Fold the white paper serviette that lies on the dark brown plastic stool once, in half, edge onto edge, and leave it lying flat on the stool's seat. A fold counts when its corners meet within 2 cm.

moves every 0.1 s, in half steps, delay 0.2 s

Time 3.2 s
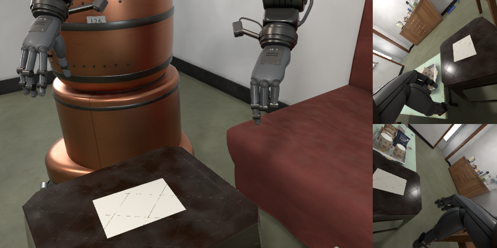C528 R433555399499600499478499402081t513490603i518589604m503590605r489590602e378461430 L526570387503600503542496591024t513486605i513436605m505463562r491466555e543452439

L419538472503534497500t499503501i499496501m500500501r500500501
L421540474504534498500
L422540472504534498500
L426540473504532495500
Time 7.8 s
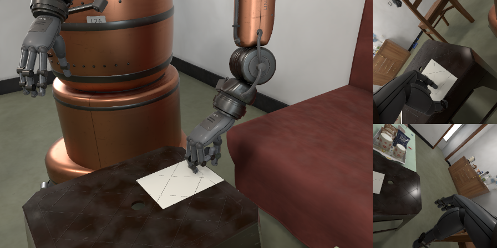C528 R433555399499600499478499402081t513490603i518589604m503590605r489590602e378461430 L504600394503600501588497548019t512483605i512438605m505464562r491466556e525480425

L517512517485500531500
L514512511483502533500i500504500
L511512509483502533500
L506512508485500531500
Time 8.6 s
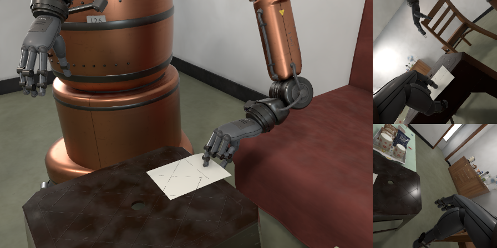C528 R433555399499600499478499402081t513490603i518589604m503590605r489590602e378461430 L509603398458588479578547542020t512482605i512437606m505464562r491466556e526509445

Li500504500
hold
Lt500497500i500505500
L499502502501490498500t500496499i500504499r500500499
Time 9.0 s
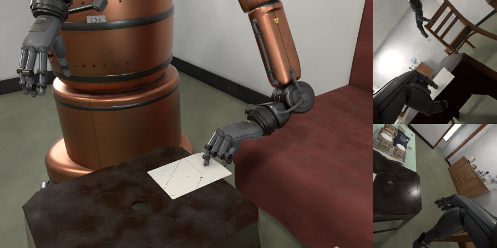C528 R433555399499600499478499402081t513490603i518589604m503590605r489590602e378461430 L509603399455586477576550542019t512482605i513439605m505464562r491466556e524513448

L496500502503480500500t500497500i500501500r501500500
L493498502503484500500t500498500i500503500
L494498501t500497499i500505499m500500498r500500498
L497498497500498500500t500496500i500505500m500499500r499500500
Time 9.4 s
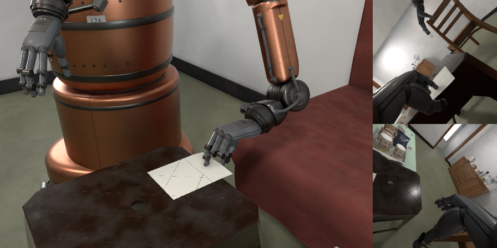C528 R433555399499600499478499402081t513490603i518589604m503590605r489590602e378461430 L508603399457587474572550549015t513479604i513440605m505464562r492466555e528509447

L495496496m500500501
Lt500498501i500504501r500500501
L497496497t500497500i500505500
L496496499t500496500i500506500
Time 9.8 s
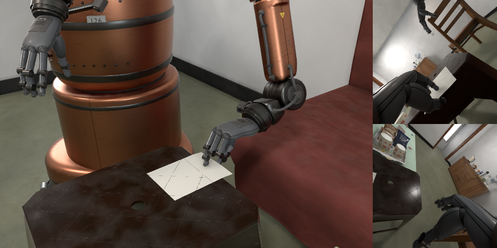C528 R433555399499600499478499402081t513490603i518589604m503590605r489590602e378461430 L507602398457587474571550550009t513476604i513444605m505463562r491466555e529507446

L496496499t500495500i501507500
L497496497t500496500i501506500
L497496497t500499500i501503499
L498494499t500495499i501508498m500500498r500500499
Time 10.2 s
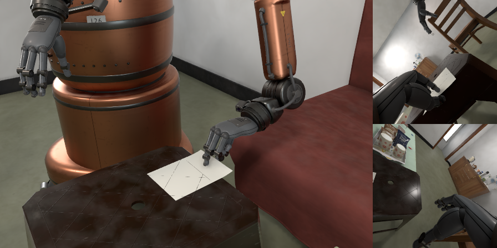C528 R433555399499600499478499402081t513490603i518589604m503590605r489590602e378461430 L507602398457587474571550550002t513471605i513449606m505464563r492466555e530505445

L498492499t500495498m500500497r500500497
L498492499
L498492499t500497499m500500497r500500498
Lr500500498
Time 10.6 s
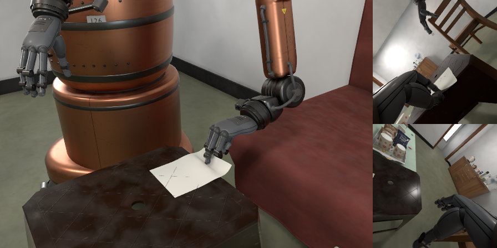C528 R433555399499600499478499402081t513490603i518589604m503590605r489590602e378461430 L506601398457587474571550550000t513468604i514455605m505464560r492466553e531504444

Lm500500498r500499498
Lm500500498
Lt500496499
L499500502501500498500
L497492497506500489500
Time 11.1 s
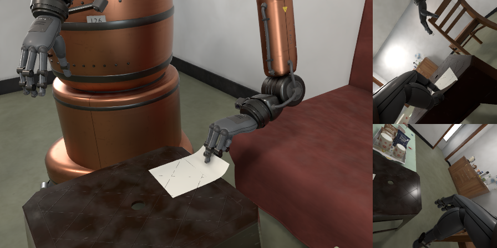C528 R433555399499600499478499402081t513490603i518589604m503590605r489590602e378461430 L506600397457587474571550550000t513468604i514456605m505463557r492465551e531503444

L494482495513500477500e527428473
L492476494517500470500e525412466
L493478496520500467500t500497499e511416462
L489480494520500467500e494426456
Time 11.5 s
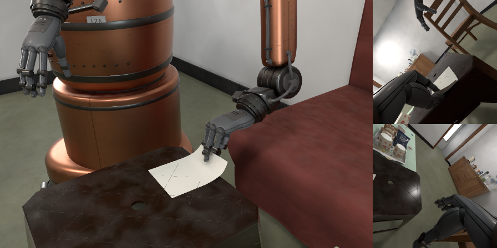C528 R433555399499600499478499402081t513490603i518589604m503590605r489590602e378461430 L506598397468592480576538553000t513468604i514455605m505463557r492465551e534495441

L487482494520500470500e488436461
L487484494520500470500m500500501
L488484493521500468500
L486488491521500468500
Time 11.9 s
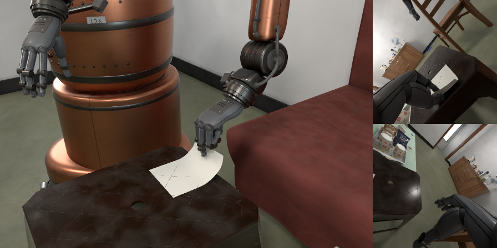C528 R433555399499600499478499402081t513490603i518589604m503590605r489590602e378461430 L504594396490599494582511556000t513468604i514455605m505463557r492465551e534479433

L484488492518500468500
L484488492518500468500
L484490492521500468500
L481494492521500468500
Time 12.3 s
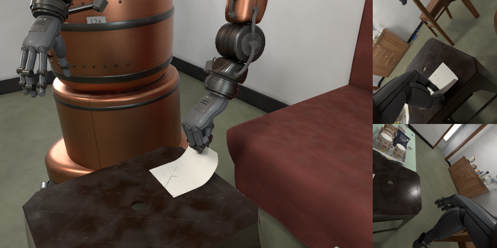C528 R433555399499600499478499402081t513490603i518589604m503590605r489590602e378461430 L502591395514599508581484556000t513468604i514455605m505463558r492465551e528470425

L479494491520500470500
L481496492520500470500
L482496490518500468500
L483496489520500467500
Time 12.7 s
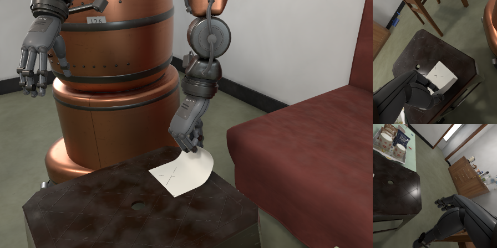C528 R433555399499600499478499402081t513490603i518589604m503590605r489590602e378461430 L499590394536590523574457551000t513468604i514455605m505463558r492465551e505463413

L485496490520500467500
L485498490520500467500
L486502491518498468500
L491502495512498479500
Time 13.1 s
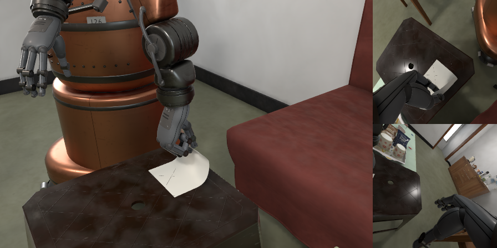C528 R433555399499600499478499402081t513490603i518589604m503590605r489590602e378461430 L497589392556575535562434543000t513468604i514455605m505463558r492465551e467469411

L496500499505500491500
hold
hold
L494500498
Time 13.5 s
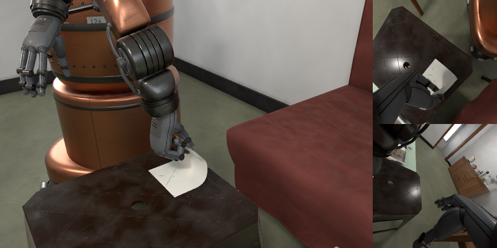C528 R433555399499600499478499402081t513490603i518589604m503590605r489590602e378461430 L495589391565564540552423537000t513468604i514455605m505463558r492465551e453479417

L488502493
L485504490
L484506492
L485508493
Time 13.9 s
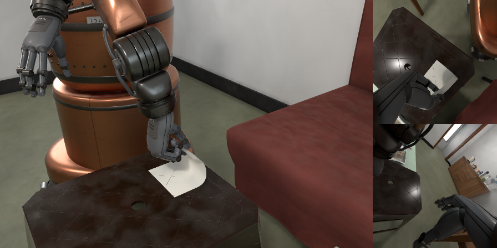C528 R433555399499600499478499402081t513490603i518589604m503590605r489590602e378461430 L494589390565564540552423537000t513468604i514455605m505463558r492465551e452480417

L486508491
L488506490
L488508493
L489508494
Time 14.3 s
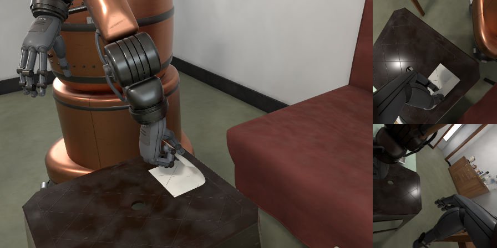C528 R433555399499600499478499402081t513490603i518589604m503590605r489590602e378461430 L490591388565564540552423537000t513468604i514455605m505463558r492465551e451482418

L489508494
L489510494
L489512494
hold
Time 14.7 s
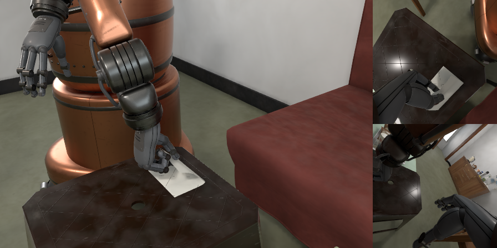C528 R433555399499600499478499402081t513490603i518589604m503590605r489590602e378461430 L488593386565564540552423537000t513468604i514455605m505463558r492465551e451485419

hold
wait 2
L494500498r500500501
L491502495t500501500i500499500m500500501r500501502
L489504494497500503500t500505500i499494500m500500502r500501503
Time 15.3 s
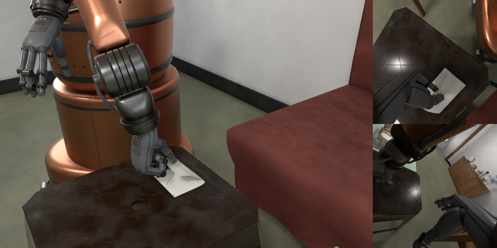C528 R433555399499600499478499402081t513490603i518589604m503590605r489590602e378461430 L487594386565564540552423537000t513468604i514455605m505463558r492465551e452487420

L492504494495500506500t500507500i499491500m500499503r500501504
L491504492495500509500t500507501i499492501m500499503
L486504491494500511500m500500502
L483504489491500514500i500498500
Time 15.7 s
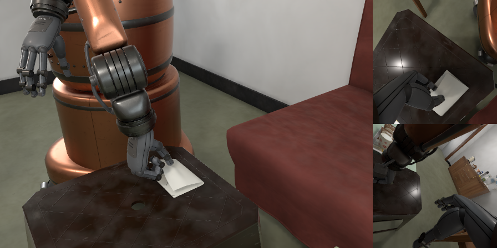C528 R433555399499600499478499402081t513490603i518589604m503590605r489590602e378461430 L485595384564566539554425539002t513472604i513451605m505463560r492466554e452487420

L483500489489500517500m500501501
L482494488486500520500
L480486486487500523500t500502500i500497500
L485474490485498524500
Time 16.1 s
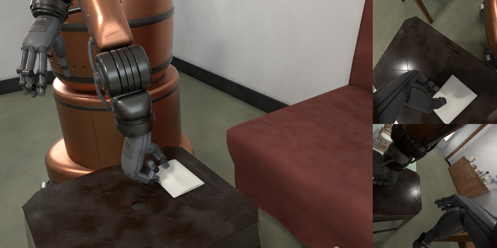C528 R433555399499600499478499402081t513490603i518589604m503590605r489590602e378461430 L482596382557575535561433543009t513476605i513447605m505463562r492466555e454484418

L489462494483498527500t500505500i499494500
L497444497481500529500t500512500i499488500e602406467
L504430501480502530500t500505500i500495500e634400476
L513420506480502530500t500513500i500487500e649408496
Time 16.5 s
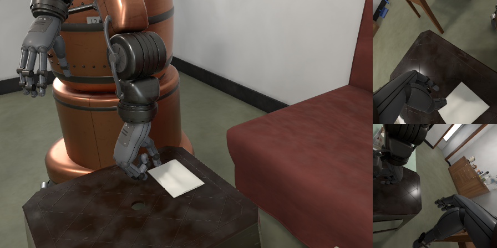C528 R433555399499600499478499402081t513490603i518589604m503590605r489590602e378461430 L477591379542587526571451551013t512479605i513443605m505464562r492466555e464472412

L521420512480502530500t500503500i500497500e636426511
L526432516481502529500t500514500i500487500e607442521
L523450516484502523500t500521498i500481498
L514474511491502514500i500482498
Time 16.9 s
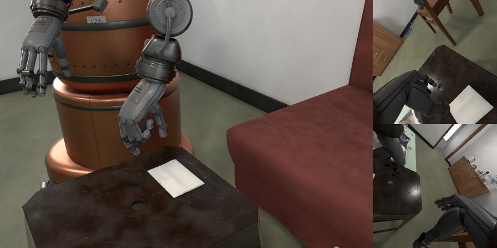C528 R433555399499600499478499402081t513490603i518589604m503590605r489590602e378461430 L479576380521597512579476556030t512490605i512431605m505464562r492466555e493452411

L505490504
L500498500499500502500
hold
hold
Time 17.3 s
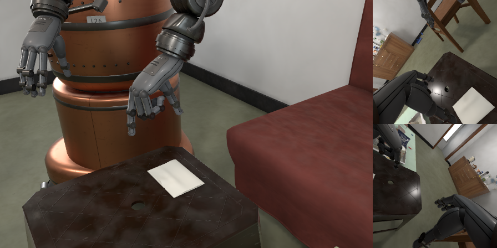C528 R433555399499600499478499402081t513490603i518589604m503590605r489590602e378461430 L482569382510599505582489556060t512510603i512412604m505464562r492466555e503447413

hold
hold
hold
hold
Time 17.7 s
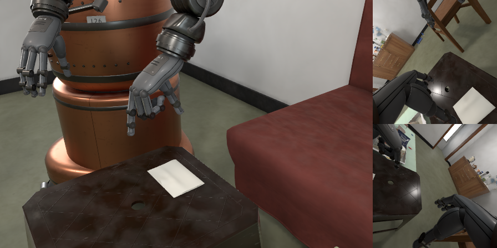C528 R433555399499600499478499402081t513490603i518589604m503590605r489590602e378461430 L482569382510599504582490557061t512511603i512411604m505464562r492466555e503447413

hold
hold
hold
hold
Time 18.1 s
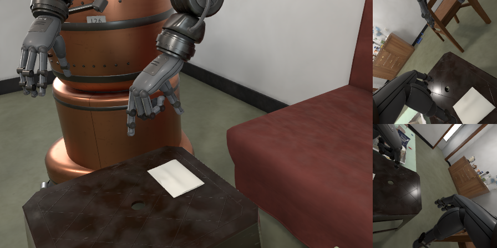C528 R433555399499600499478499402081t513490603i518589604m503590605r489590602e378461430 L482569382510599504582490557061t512511603i512411604m505464562r492466555e503447413

hold
hold
hold
hold
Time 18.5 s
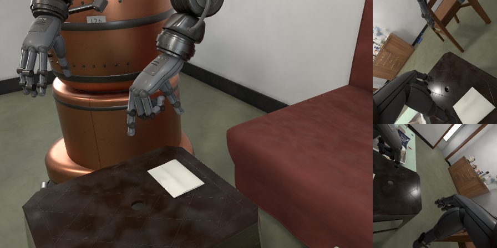C528 R433555399499600499478499402081t513490603i518589604m503590605r489590602e378461430 L482569382510599504582490557061t512511603i512411604m505464562r492466555e503447413

done
